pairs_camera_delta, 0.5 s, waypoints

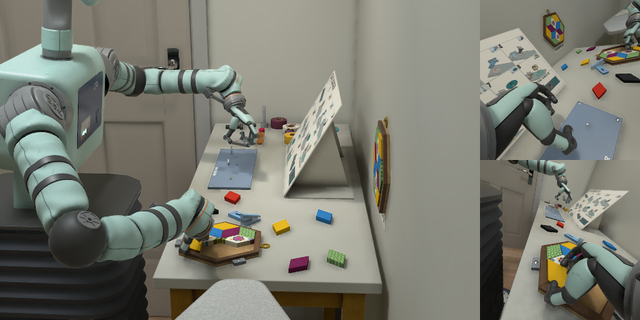R -104 186 1536, -31 73 61, 55 -38 74, 20, tips 14 16 91, 14 61 92, 6 37 56. L -3 -37 1922, -22 98 -3, -83 -17 53, 31, tips 13 -9 91, 13 -69 91, 5 -37 62. Base. Camera 705, -2 -94 -34

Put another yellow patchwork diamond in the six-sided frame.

R: position x=+1 y=+0 z=+1 grip=+1 thumb thumb_x=+0 thumb_y=-1 thumb_z=+0 index index_x=+0 index_y=+1 index_z=+0 middle middle_x=+0 middle_y=+0 middle_z=+0 | L: position x=+0 y=+0 z=+0 rotation rx=+0.0 ry=+0.6 rz=+0.2 grip=-1 thumb thumb_x=+0 thumb_y=+0 thumb_z=+0 index index_x=+0 index_y=+0 index_z=+0 middle middle_x=+0 middle_y=+0 middle_z=+0 | base forward=+0 left=+0 turn_left=+0.0
